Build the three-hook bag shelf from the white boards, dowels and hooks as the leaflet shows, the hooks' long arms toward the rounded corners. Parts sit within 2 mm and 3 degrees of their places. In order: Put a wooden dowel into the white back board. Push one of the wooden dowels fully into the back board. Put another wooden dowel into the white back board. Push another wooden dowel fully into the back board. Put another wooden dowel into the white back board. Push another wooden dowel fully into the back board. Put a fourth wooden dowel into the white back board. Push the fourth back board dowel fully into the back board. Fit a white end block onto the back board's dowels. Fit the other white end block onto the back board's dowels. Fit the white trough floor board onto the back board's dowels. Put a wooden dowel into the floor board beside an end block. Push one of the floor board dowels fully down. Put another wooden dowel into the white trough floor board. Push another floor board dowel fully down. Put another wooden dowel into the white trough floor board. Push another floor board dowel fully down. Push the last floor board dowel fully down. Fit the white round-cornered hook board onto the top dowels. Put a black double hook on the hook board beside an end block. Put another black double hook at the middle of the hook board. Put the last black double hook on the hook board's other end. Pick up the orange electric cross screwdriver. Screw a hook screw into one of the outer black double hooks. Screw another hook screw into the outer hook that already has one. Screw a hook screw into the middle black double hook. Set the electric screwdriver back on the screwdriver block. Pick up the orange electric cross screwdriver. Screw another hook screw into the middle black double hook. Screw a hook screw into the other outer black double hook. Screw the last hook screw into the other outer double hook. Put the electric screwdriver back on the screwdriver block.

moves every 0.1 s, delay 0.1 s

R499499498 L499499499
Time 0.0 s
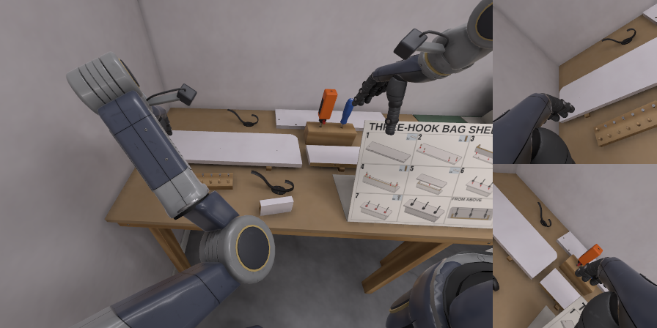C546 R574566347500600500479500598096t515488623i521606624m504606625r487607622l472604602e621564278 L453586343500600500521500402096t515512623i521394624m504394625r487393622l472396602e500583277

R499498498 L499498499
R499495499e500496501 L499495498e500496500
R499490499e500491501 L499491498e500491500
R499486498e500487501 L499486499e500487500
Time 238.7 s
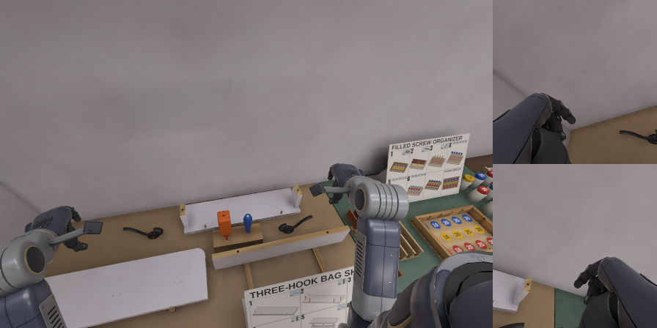C546 R567624341504597525513474596041t515509624i515585625m506543575r490540566l479539560e565638251 L400625305487597522552526418042t515492624i515415625m506456574r490460566l479461560e446637225

B492530499
B496517499
hold
hold
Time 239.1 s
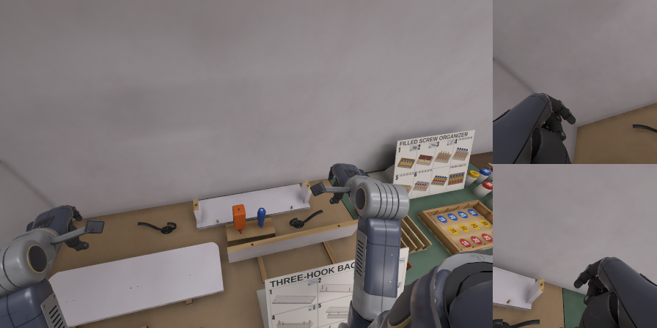C546 R568624341505597525513474596041t515509624i515585625m506543575r490540566l479539560e563637250 L401625306487597522551526418042t515492624i515415625m506456574r490460566l479461560e444637224

hold
hold
hold
hold
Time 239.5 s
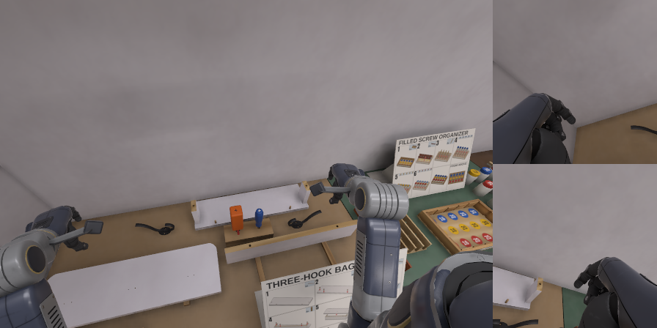C546 R566625340504597525513475596041t515509624i515585625m506543575r490540566l479539560e560637249 L399625305486597522551526418042t515492624i515415625m506456574r490460566l479461560e440637222

hold
hold
hold
hold
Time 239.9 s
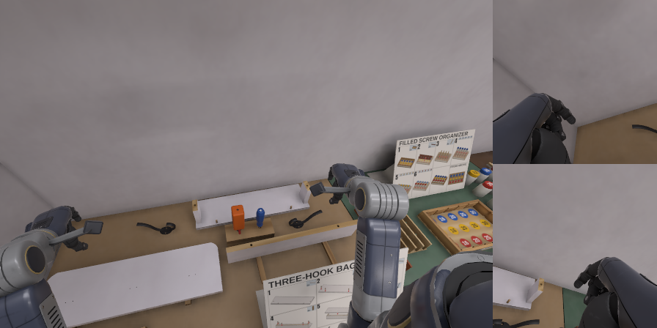C546 R566625341504597525513475596041t515509624i515585625m506543575r490540566l479539560e561637249 L400625305486597522552526418042t515492624i515415625m506456574r490460566l479461560e442637223

R505504499499502501500t500497500i500503500 L513499501501504500500
R508508499498504502500 L526500502501509501500
R512513499496506504500 L539500504501513501500
R515516500495507505500 L549499506502516501500
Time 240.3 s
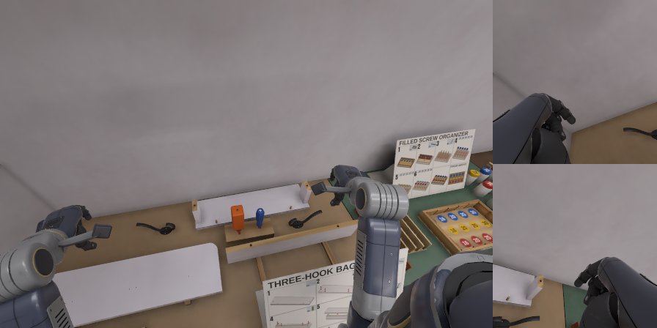C546 R569627341503597522517477596044t516506624i515588625m506543575r490540566l479539560e561637249 L407625306487596524544527414042t515492624i515415625m506456574r490460566l479461560e445638222

R518519501495508505500 L554499507503518501500
R519520501495509505500 L555500508502518501500
R518520500494509505500 L554500508502518501500
R517520500494509505500 L553500507502519501500
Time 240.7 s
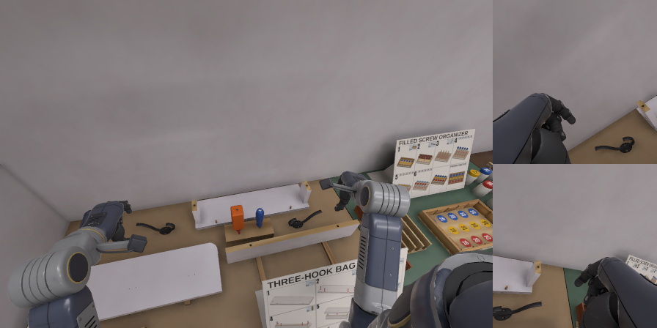C546 R576636341497599514531487594045t516506624i515588625m506543575r490540566l479539560e560637249 L430625311493595529519530407042t515492624i515415625m506456574r490460566l479461560e454638219

R517519500494509505500 L553499507502519501500
R517519500495509505500 L553499508503518500500
R517520500495508506500 L553500508503518500500
R518520500494508506500 L554501507502518501500
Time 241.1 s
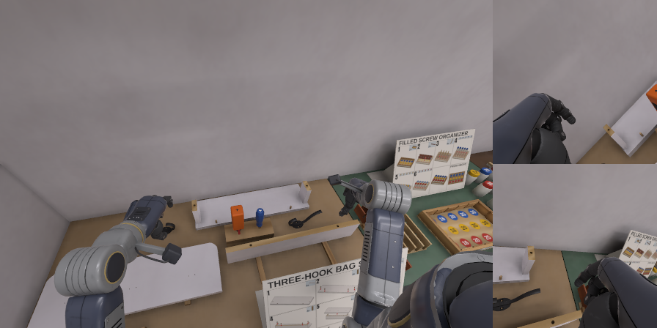C546 R583645341490599506544499590045t516506624i515588625m506543575r490540566l479539560e562637251 L454625315500594534492533406042t515492624i515415625m506456574r490460566l479461560e456637217

R518519500494509505500 L553500507502518501500
R518520501494509505500 L551502508502519500500
R518520501495509505500 L545509507503519500500e478500514
R517520500495509505500 L539516505503519500500e489499506
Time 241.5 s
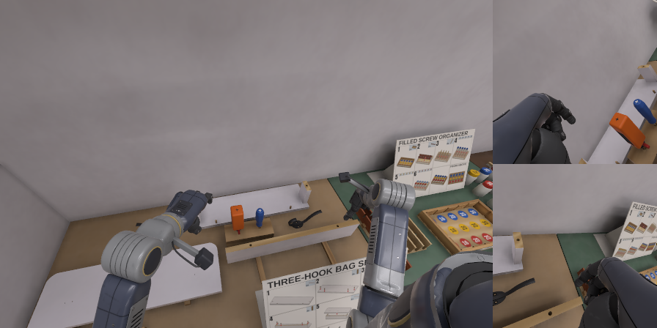C546 R591654342482598498555511583045t516506624i515588625m506543575r490540566l479539560e566636254 L478626319508593535466536413042t515492624i515415625m506456574r490460566l479461560e446638222

R517519499494509505500 L529525504502519501500e506500495
R518519499494508505500 L522534502502519501500e519500487
R518520500495508505500 L513543501503519500500
R518520500495509505500 L504549501503519500500
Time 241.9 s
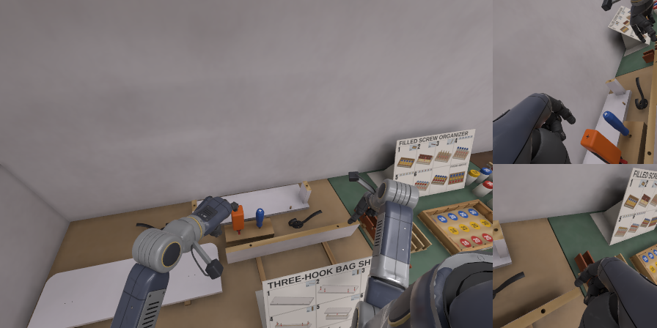C546 R599664342473596493563523574045t516506624i515588625m506543575r490540566l479539560e570635257 L490639321516593534442537428042t515492624i515415625m506456574r490460566l479461560e447638221

R517519500494509505500 L500553500503518501500
R515519500494508504500 L498554500503518501500
R513516500495507504500 L497552499502518501500
R511513500497506503500 L497547499502516501500
